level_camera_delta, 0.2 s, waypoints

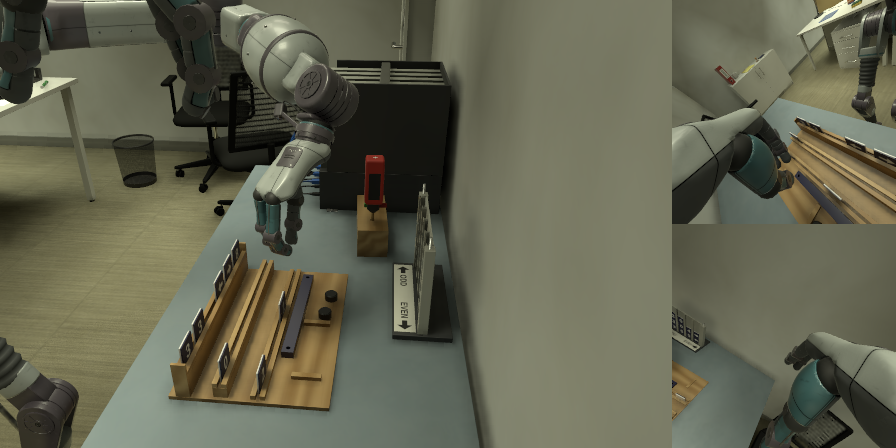R -170 94 398, 0 100 0, 100 0 -8, 119, tips 21 -14 152, 30 130 154, 6 130 155. L -88 451 789, 2 100 -2, 51 1 86, 14, tips 21 -41 153, 29 -75 155, 6 -75 155. Base. Camera 1433, 0 47 88, 100 0 0

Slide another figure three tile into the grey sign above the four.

R500500500t500500500 L479508491501518501501t500500500i500500500m500500500 B500500500
